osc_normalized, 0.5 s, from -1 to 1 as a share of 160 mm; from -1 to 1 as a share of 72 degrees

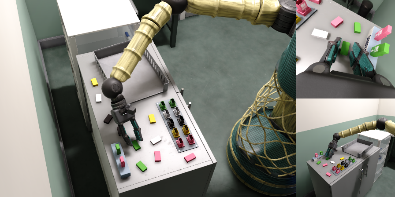R 928 -271 35, 9 70 -70, 99 -14 -1, 36. Base. Camera 1398 350 1264, -41 -47 -78, -77 64 2

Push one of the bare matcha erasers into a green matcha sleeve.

[0.000, 0.001, -0.007, 0.000, -0.007, 0.000, 0.73, 0.000, 0.000, 0.000]
